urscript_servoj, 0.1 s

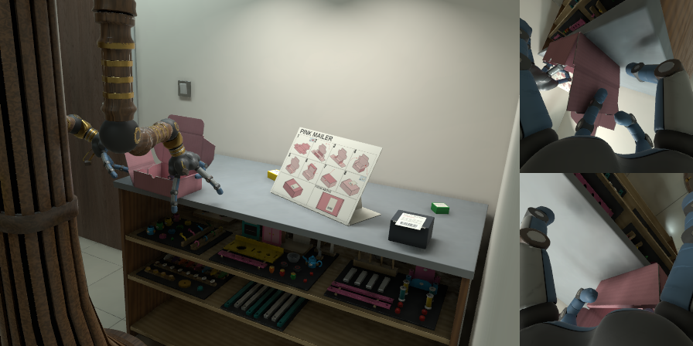R joints -15 -7 -7 93 -21 -72 -62, 544 -142 846, 35 -21 -91, 7 98 -20, 195, tips 0 -117 175, 140 0 160, -2 143 159, -34 0 124. L joints 2 -6 22 86 61 -80 -114, 555 214 913, 42 -74 -53, 3 59 -80, 50, tips 0 60 179, 141 0 160, 0 -10 179, -33 0 132. Torso joints 642. Base. Camera -819 -1173 1447, 84 46 -29, 49 -87 4
servoj([-0.2671, -0.1226, -0.1227, 1.6313, -0.3662, -1.2645, -1.0830]) # right
rq_move(0) # right
set_thumb([0.000, -0.117, 0.175]) # right
set_index([0.140, 0.000, 0.160]) # right
set_middle([-0.002, 0.143, 0.159]) # right
set_ring([-0.034, 0.000, 0.124]) # right
servoj([0.0320, -0.1082, 0.3849, 1.5066, 1.0720, -1.3978, -1.9879]) # left
rq_move(189) # left
set_thumb([0.000, 0.060, 0.179]) # left
set_index([0.141, 0.000, 0.160]) # left
set_middle([0.000, -0.010, 0.179]) # left
set_ring([-0.033, 0.000, 0.132]) # left
set_torso([0.642])
set_base([0.000, 0.000, 0.0000])

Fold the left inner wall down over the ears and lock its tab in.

servoj([-0.2930, -0.0890, -0.1545, 1.5530, -0.4690, -1.3097, -1.0315]) # right
set_index([0.140, 0.000, 0.161]) # right
set_middle([0.006, 0.133, 0.166]) # right
servoj([0.0055, -0.1458, 0.3387, 1.5717, 1.0751, -1.3436, -1.9335]) # left
rq_move(188) # left
set_middle([0.000, -0.011, 0.179]) # left
set_ring([-0.033, 0.001, 0.132]) # left
set_torso([0.641])
